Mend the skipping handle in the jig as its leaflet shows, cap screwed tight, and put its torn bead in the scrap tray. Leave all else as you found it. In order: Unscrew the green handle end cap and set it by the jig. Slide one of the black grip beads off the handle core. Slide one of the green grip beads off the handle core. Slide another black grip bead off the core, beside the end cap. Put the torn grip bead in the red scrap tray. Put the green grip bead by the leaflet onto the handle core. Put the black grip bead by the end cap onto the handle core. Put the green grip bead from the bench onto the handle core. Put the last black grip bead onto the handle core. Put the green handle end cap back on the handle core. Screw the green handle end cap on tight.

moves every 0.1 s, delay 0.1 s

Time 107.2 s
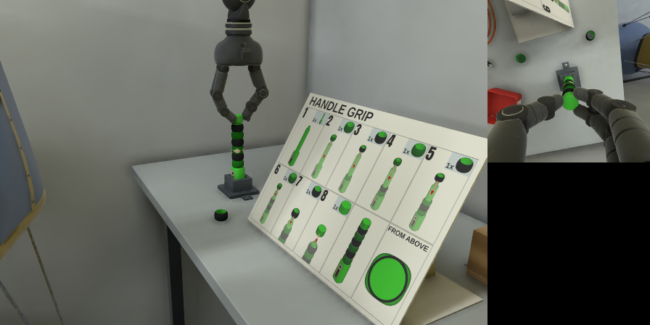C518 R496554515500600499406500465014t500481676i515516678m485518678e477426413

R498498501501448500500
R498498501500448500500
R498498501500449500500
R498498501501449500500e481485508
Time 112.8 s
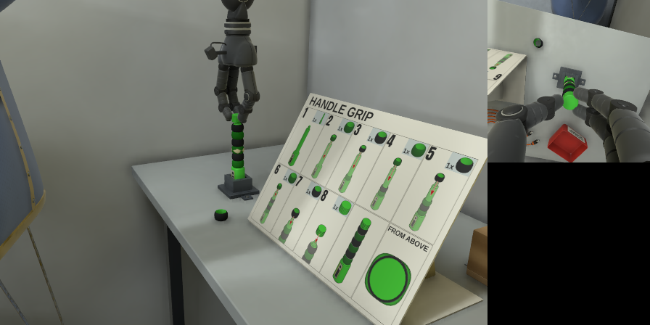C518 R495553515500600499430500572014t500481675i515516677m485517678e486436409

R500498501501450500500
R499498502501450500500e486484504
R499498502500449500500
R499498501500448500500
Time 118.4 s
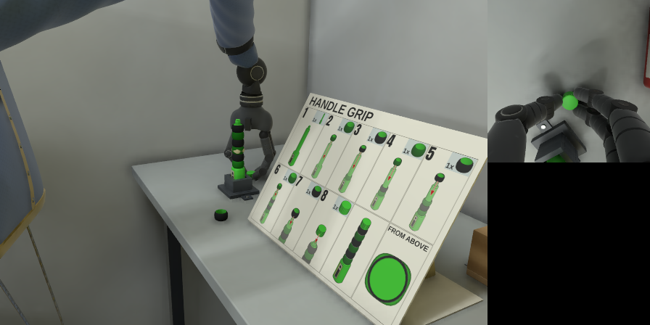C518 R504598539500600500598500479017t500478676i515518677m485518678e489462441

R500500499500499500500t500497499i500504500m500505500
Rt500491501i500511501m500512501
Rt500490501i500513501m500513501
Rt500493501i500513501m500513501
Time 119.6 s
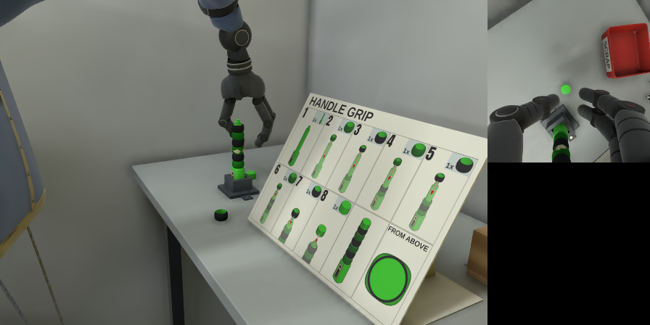C518 R503569535518596521595489471033t500472676i515527678m485527678e488442417

R494456489514505490500
R492461485514505490500
R490468479515505490500
R488477472514505490500
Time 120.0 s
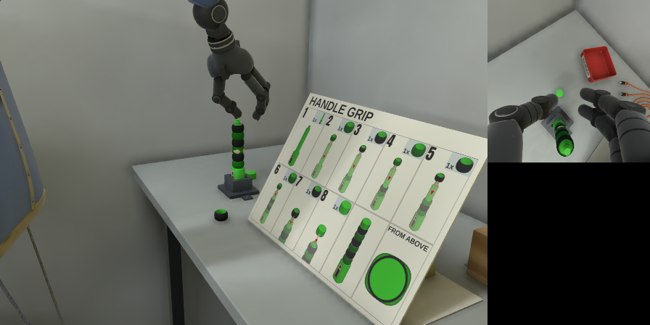C518 R500552529535586539590481461034t500471677i515527678m485527678e486433399

R486485469513505491500
R486492470512504492500e498493469
R489497477509503494500e498496479
R493499489
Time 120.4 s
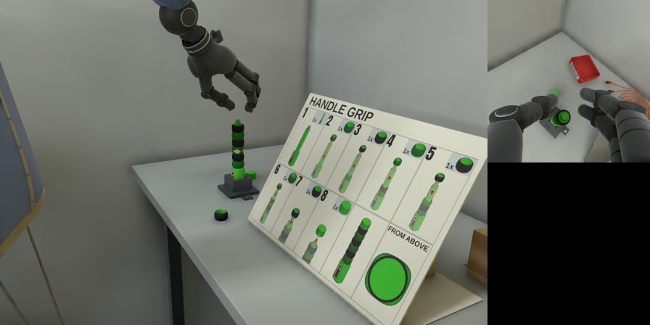C518 R495548516547573550585478452034t500471677i515527678m485527678e484429386

hold
hold
hold
R500512500
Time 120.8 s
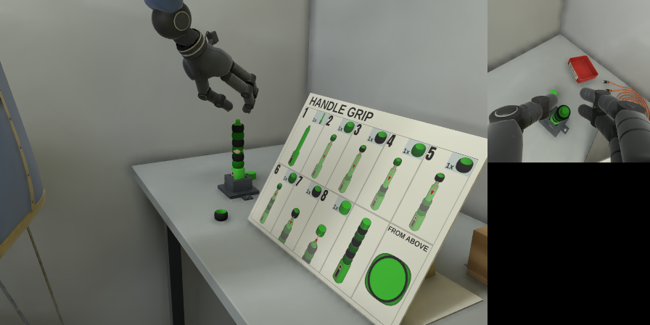C518 R495548516547572550585478451034t500471677i515527678m485527678e484429386

R501524500t500505500i500496500m500496500
R501526501m500495500
R500519501t500505500i500495500m500495500
R498509501t500504500i500496500m500496500
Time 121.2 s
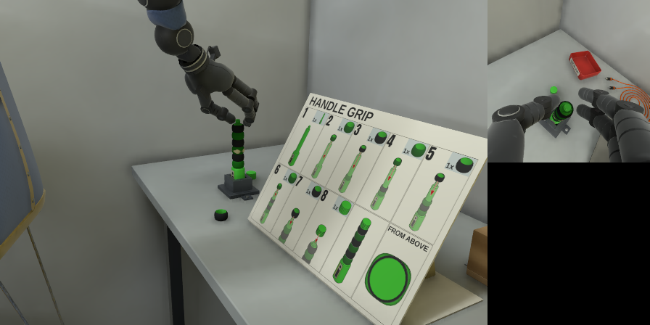C518 R495558516547573550585478451025t500476677i515524678m485523678e489435389

Ri500499500m500499500
Rt500504499i500499500m500497499
Ri500500499
Rt500505498i500498499m500494498
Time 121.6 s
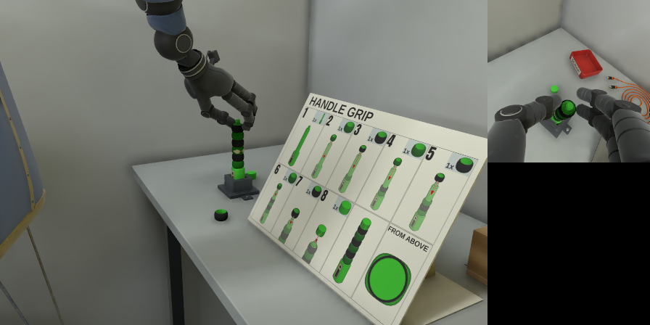C518 R495558516547572550585478451023t500477677i515522678m485523678e489435389

Rt500504499
R499493501i500498500
R499482500
R499475500e490486490
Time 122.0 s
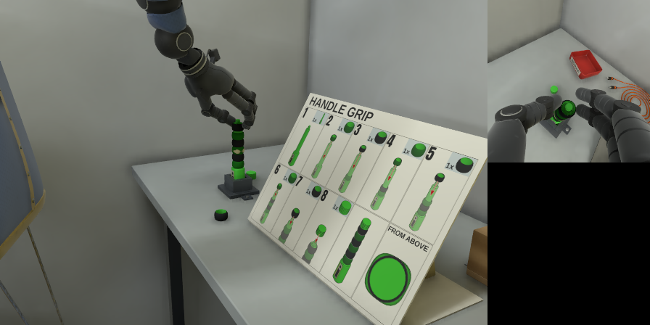C518 R495555516547572550585478451021t500478677i515520677m485523678e488434388

R498475501
R498482502
hold
R500498501
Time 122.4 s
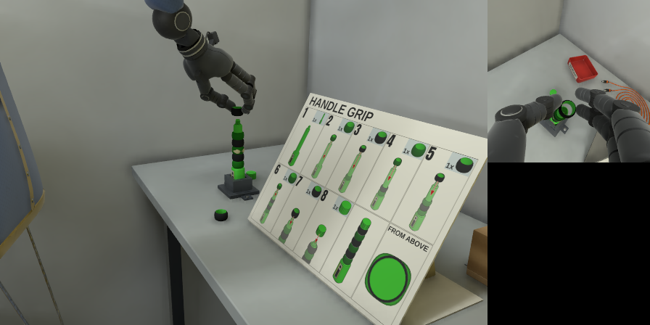C518 R495548516547572550585478451021t500478677i515519677m485523678e485429385

hold
hold
R488488493
R477478485
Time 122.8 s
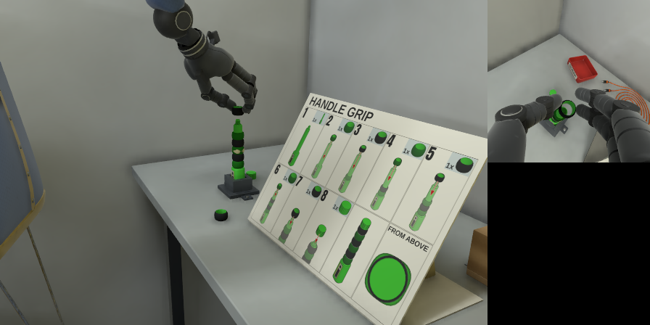C518 R494546514547572550585478451021t500478677i515519677m485523678e483428384

R467481477
R463494474e484482491
R470516479
R480537487
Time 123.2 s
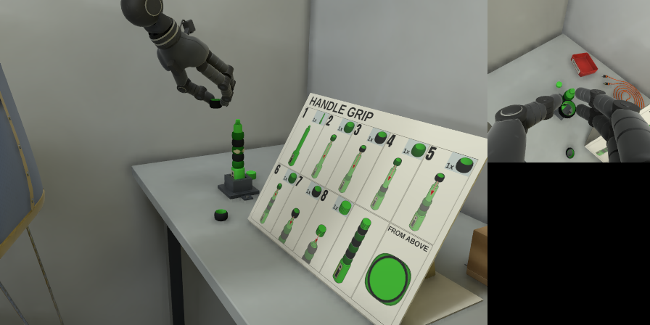C518 R480544504548572551585478451021t500478677i515519677m485523678e478420381

R488550493
R492551495e519527530
R492551495e519529532
R492551496e521534532
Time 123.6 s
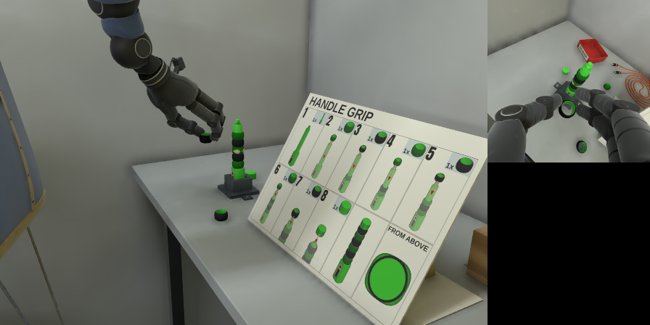C518 R476566501547572550585478451021t500478677i515519677m485523678e486431394

R492552496e521538532
R493551496
R494545497
R496538498
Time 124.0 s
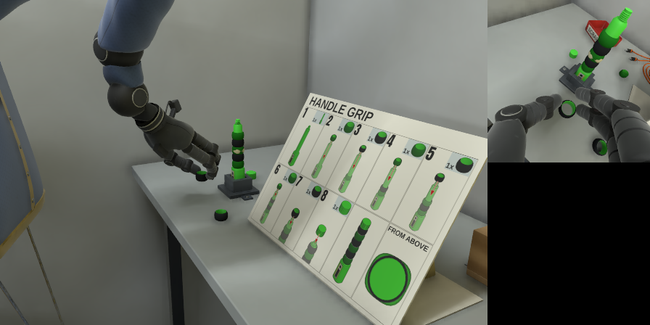C518 R474588500547572550585478452021t500478677i515519677m485523678e494448407

R497528500
R498518500t500503499m500496499
R499508500500498499500t500501500m500499500e506511496
R499502501500497499500t500499500i500501500m500501500e508508486
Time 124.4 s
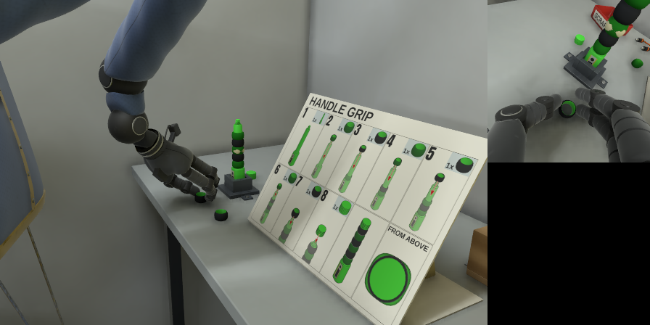C518 R474597499547572551585478452021t500478677i515519677m485523678e498456410

R499499501500498500500t500498500i500503500m500502500e507506485
Rt500496500i500504500m500503500
Rt500495500i500505500m500504500
Rt500494500i500506501m500504500
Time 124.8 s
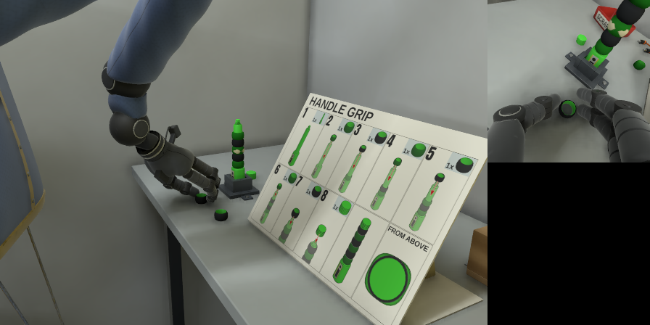C518 R474597499546572552586478454029t500474677i515523677m485527678e499457408

Rm500502500
hold
R499491501t500498499i500503500m500501499
R500476502
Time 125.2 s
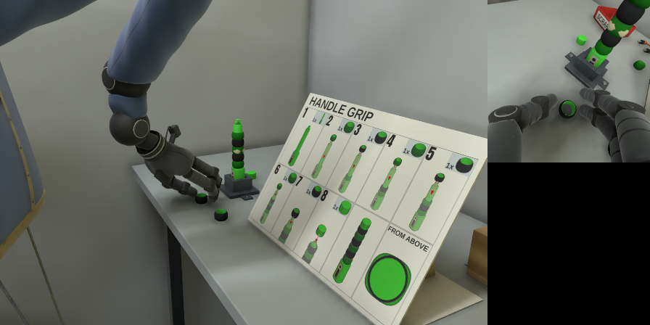C518 R474596499546572552586478454036t500470677i515528678m485529678e499456407

R503461504t500499500m500501500
R507453507e485463472
R510450509
R512449511499501500500
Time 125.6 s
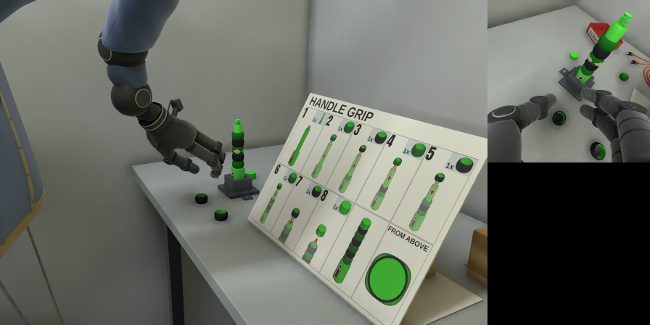C518 R476577502546572552586478454038t500469677i515529678m485530678e492441398

R513448511e483470469
R513448512500501500500e483472470
R517453515e487480474
R524460520500501500500e493489481
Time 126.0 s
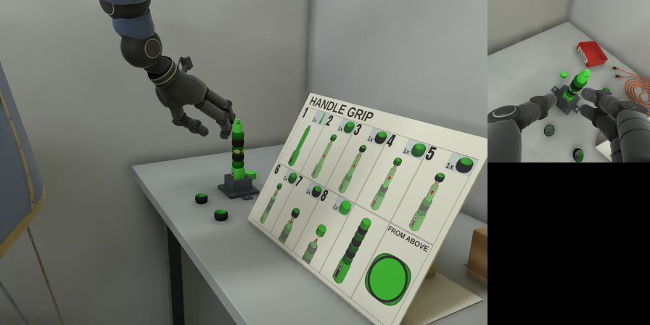C518 R483556507547572551585478453038t500469677i515529678m485530678e484428387

R528472523e500499490
R528484524501501500500e505506497
R521494518
R509498508
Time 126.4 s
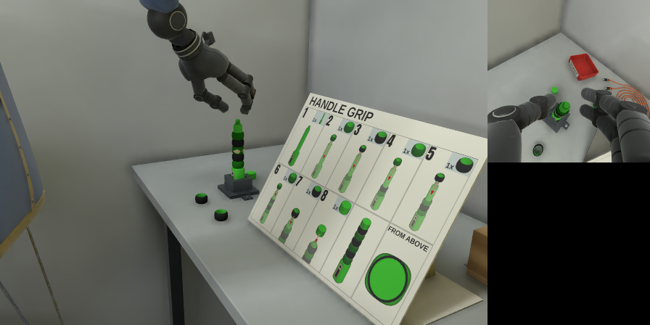C518 R495548515547573550585478451038t500469677i515529678m485530678e484429385

R500498502500500499500
hold
hold
hold
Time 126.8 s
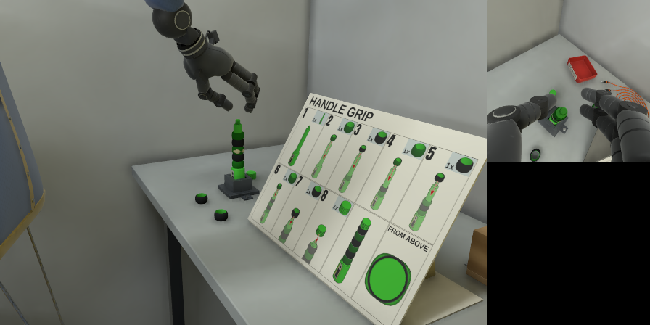C518 R495547516548572550584478451038t500469677i515529678m485530678e484428386

R500500501
R499500501
R499500501
hold
hold
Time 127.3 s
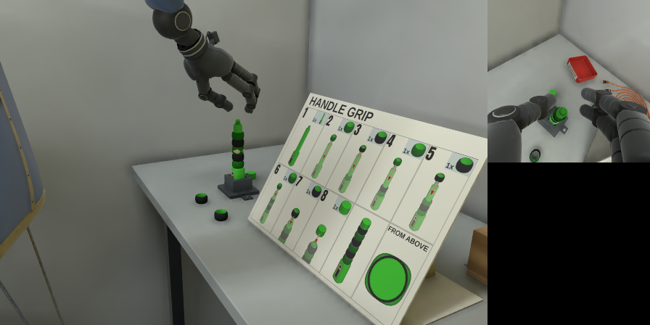C518 R495548516548572550585478451038t500469677i515529678m485530678e484429386

R498511501
R498523501t500504499i500498500m500497499
R499528501t500502500m500498500
R499526501t500503500m500498500
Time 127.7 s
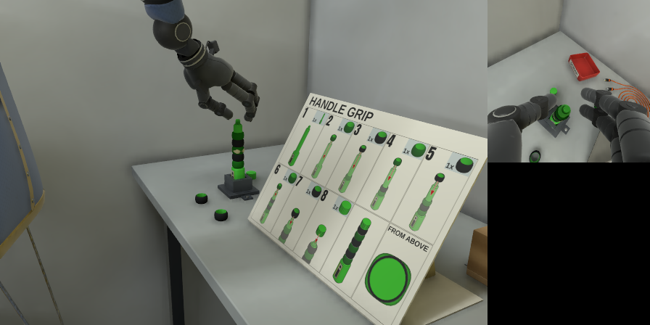C518 R495556516548572550585478451035t500471676i515528678m485528678e488434389

R498521501t500502500i500498500m500498500e509513508
R498514500t500505500i500496500m500495500
R498507500i500496500
Rt500504500i500496500m500495500
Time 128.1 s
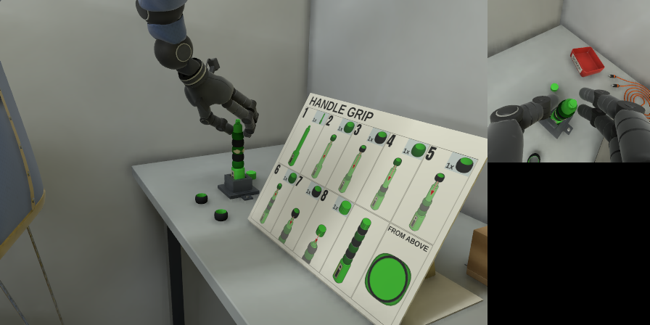C518 R495563516548572550584478451027t500475676i515525678m485524678e490437392

Rt500504500i500496500m500496500
Rt500501500i500499500m500499500
Rt500503499i500499500m500498499
hold
R499494501t500504499i500498500m500495499
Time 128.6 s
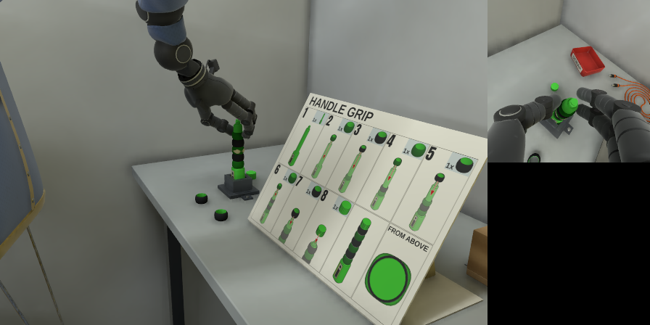C518 R495563516548572550584478451023t500477676i515522678m485524678e490438392

R499484501
R499476501
R499472501
R500473501t500504499m500494498e491486488
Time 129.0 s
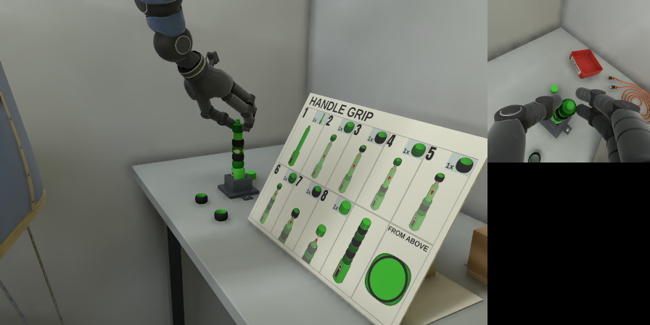C518 R495556516548572550585478451022t500478676i515520678m485523679e487433388

R499478501e492488490
R499486501
R499493501
hold
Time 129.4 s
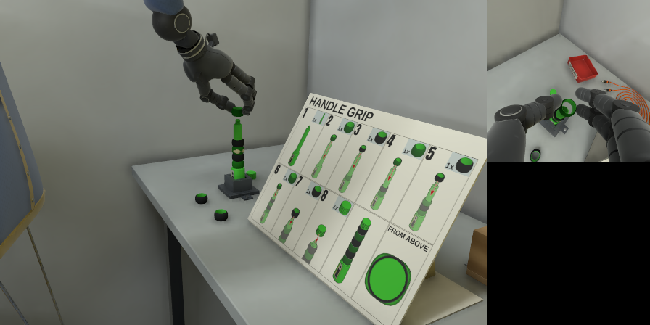C518 R495548516548572550584478451021t500478676i515520678m485523678e484429386

hold
R485489502
R470479502
R456480503e477476514
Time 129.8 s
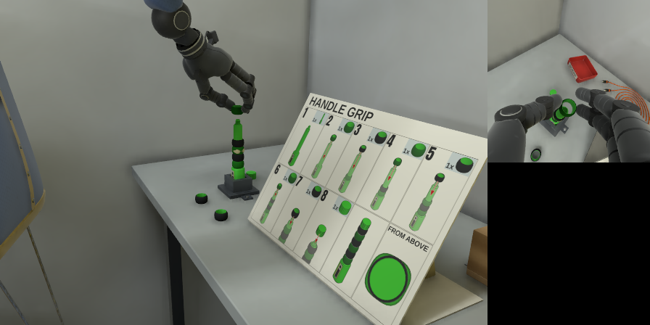C518 R491545516548572550585478451021t500478676i515520678m485523678e481424387

R451492504e477479523
R457513504e487492532
R469533502e499506538
R481547502e509518540
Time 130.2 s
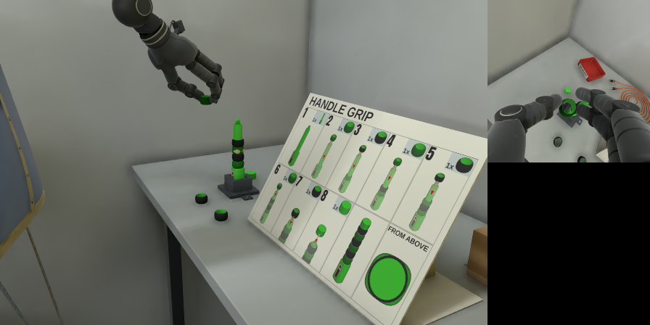C518 R473546517548572550584478451021t500478676i515520678m485523678e474420401

R488552501e514526540
R489553501e515530540
R489552501e513532541
R489553500e512535541
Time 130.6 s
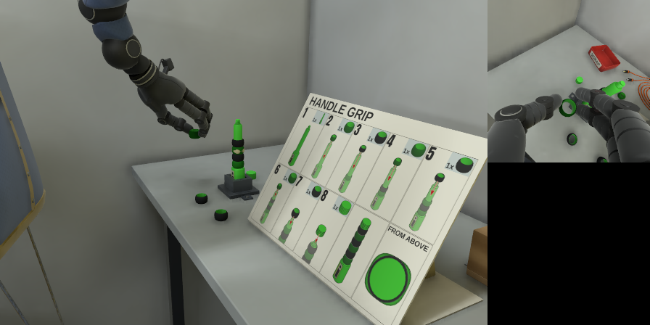C518 R468568517548572550585478451021t500478676i515520678m485523678e480432419

R490552500e512537539
R493547500e510536534
R495540500e510534527
R496530500e517536512
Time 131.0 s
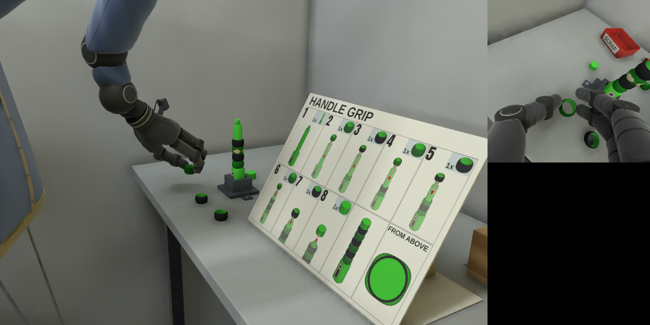C518 R465590518548572550585478451021t500478676i515520678m485523678e484447434

R498519500t500502500m500496499e523537498
R499509499500498500500t500501500m500499500e521527488
R499502499500497500500t500499500i500501500m500501500
Rt500498500i500503500m500502500
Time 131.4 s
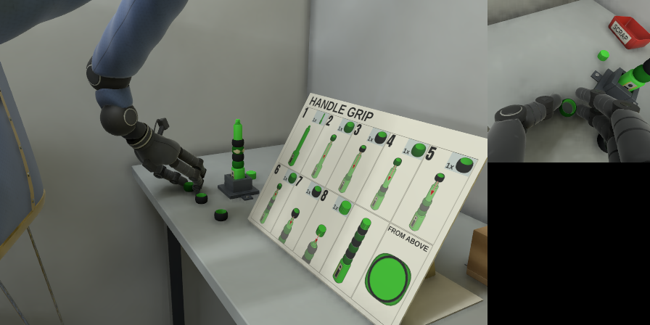C518 R464597517547572551585478453022t500477677i515520678m485524679e491457432

R499500500500499500500t500496500i500504500m500503500
Rt500495500i500505500m500504500
Rt500492500i500506500m500504499
R499499501t500491500m500502499
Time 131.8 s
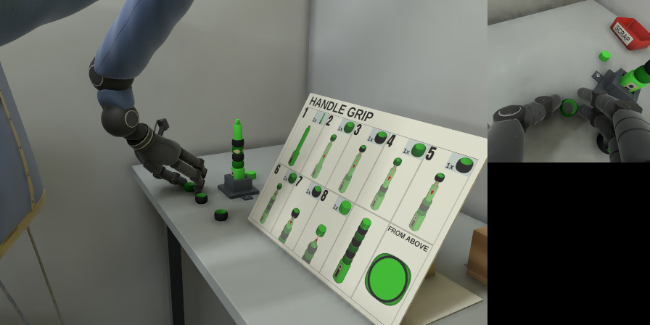C518 R464598517546572552586478454028t500476676i515525678m485528679e492458431

Rt500491501
R499493501t500491501i500502500m500501500
R499479500t500492502
R501463500t500499501
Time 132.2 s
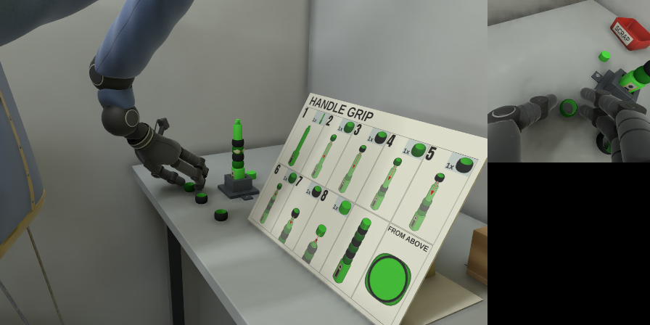C518 R464596518546572552586478454040t500466676i515528678m485529678e491455429

R504453500t500503500
R507449500e491464465
R509448500500501500500
R509449501t500502500
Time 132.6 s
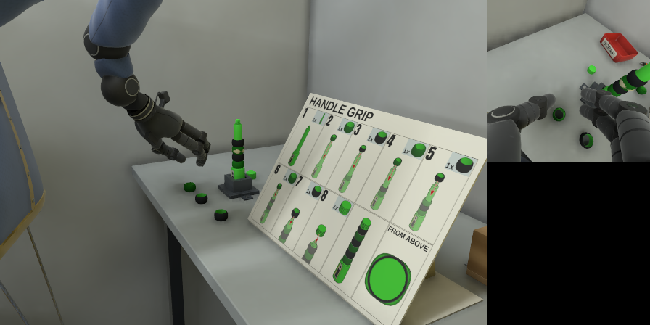C518 R467576517546572552586478454039t500468677i515529678m485529678e486439416

R509449501500501500500
R513451501t500501500e491476461
R520456500500501500500
R530467500
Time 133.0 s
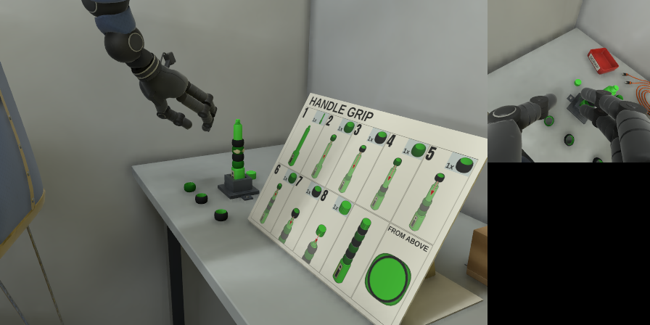C518 R472554517547572551585478453038t500469677i515529678m485529678e482428400

R542483499
R546495499500501500500e516517468
R540499499e513515477
R526499500e509511484
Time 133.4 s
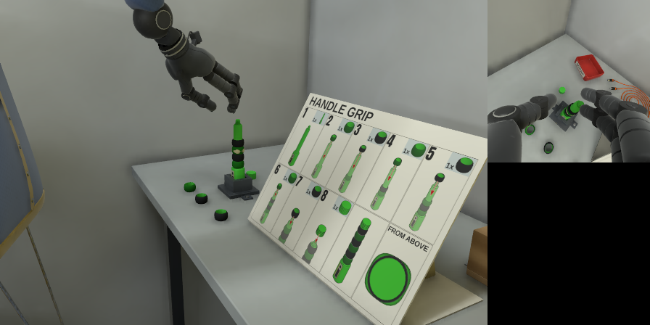C518 R490548516547573550585478451038t500469677i515529678m485529678e488433386

R511499501e505507492
Re503504497
hold
hold
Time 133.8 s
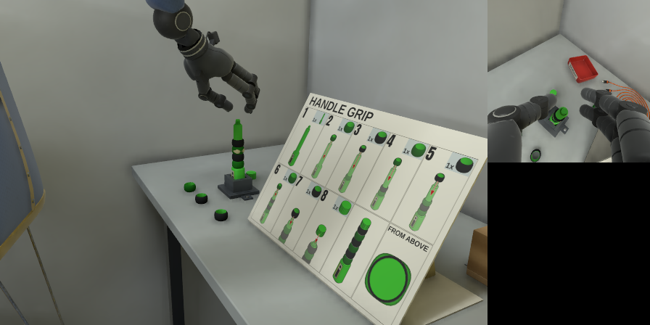C518 R495548516547572550585478451038t500469677i515529678m485529678e489434384

R499514500t500502500i500499500m500499500
R499528500t500504499i500497500m500497500
R499536501t500501500i500499500m500499500
R499535501t500503499i500498499m500498499
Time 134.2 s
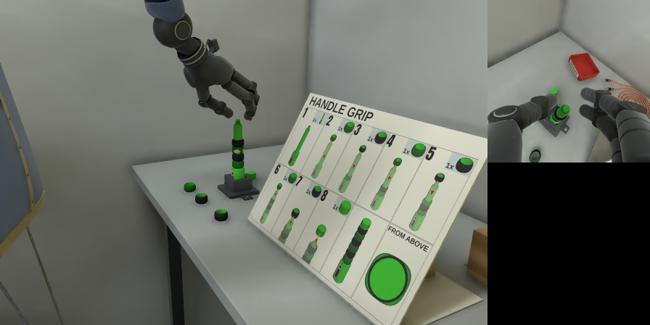C518 R495556516547572550585478451034t500471676i515528678m485528678e493440387

R498529501t500504500i500496500m500496500e511520511
R498520501e507513508
R498509500t500503501i500497501m500497501
Rt500504500i500496500m500496500
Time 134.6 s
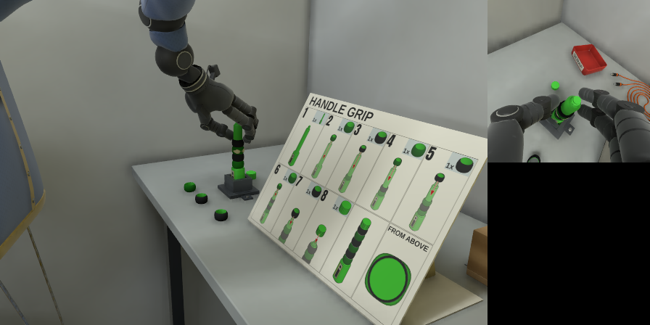C518 R495567516547572550585478451027t500475676i515524678m485525678e496446391

Rt500500501i500499500m500499500
Rt500503499i500498499m500497499
Ri500498499
Rt500505498i500497499m500496499
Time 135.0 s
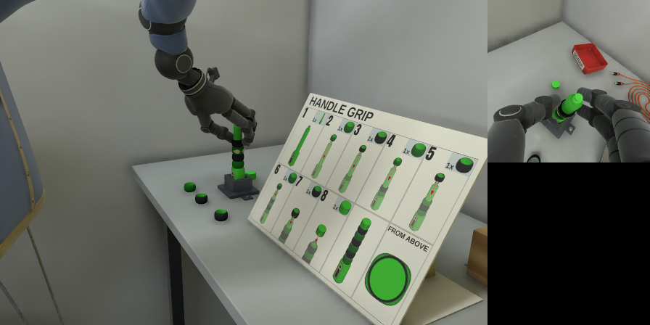C518 R495567515547572550585478451024t500476677i515522677m485523678e496446391

Rt500504499i500498500
Rt500503499
hold
hold
R499486501
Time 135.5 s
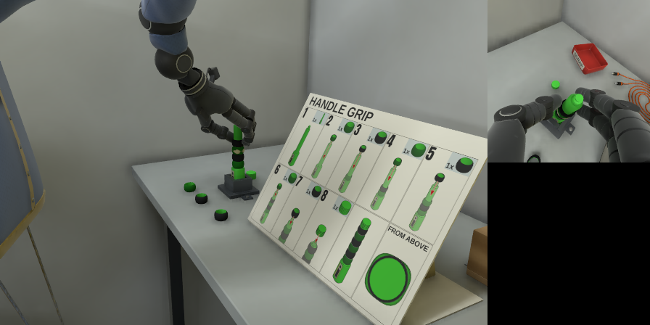C518 R495567516547572550585478451021t500478676i515520677m485524678e496446391

R499472501
R499465501
R499465501
R499468502
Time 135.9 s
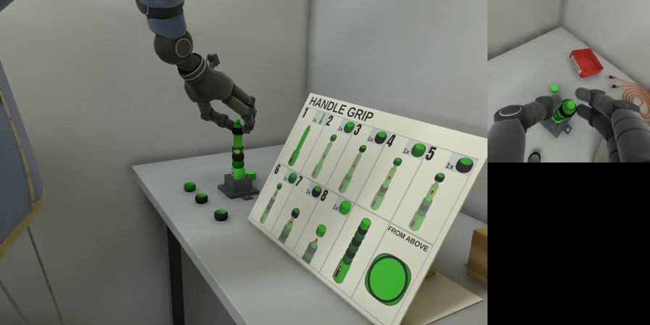C518 R495556515548572550585478451021t500478676i515520677m485524678e492438386

R499475501e490486491
R499486502
R499495501
hold
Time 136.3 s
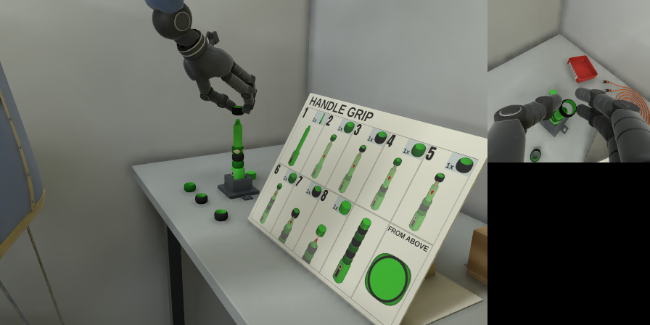C518 R495548516547572550585478451021t500478676i515519677m485524678e488434384

hold
R494489514
R489479529
R484481542
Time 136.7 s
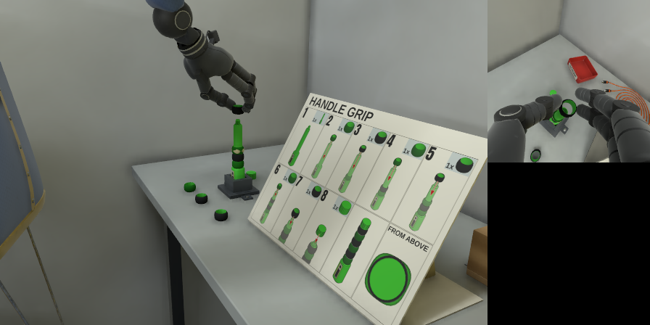C518 R494545519547572550585478451021t500478676i515520677m485524678e486431389

R482492547e489495546
R485513541
R488531531
R492545519
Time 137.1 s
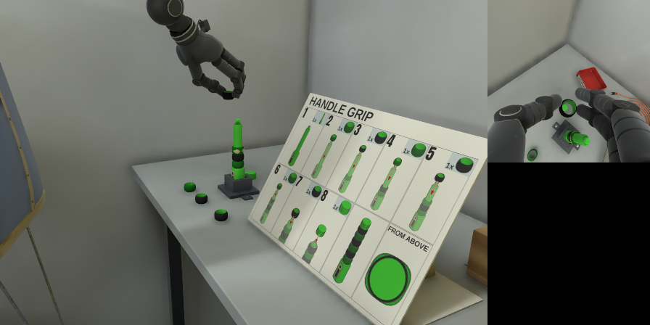C518 R488546537547573550585478451021t500478676i515519677m485524678e484433409

R495551511
R496553508e512532528
R495553508
R495553508
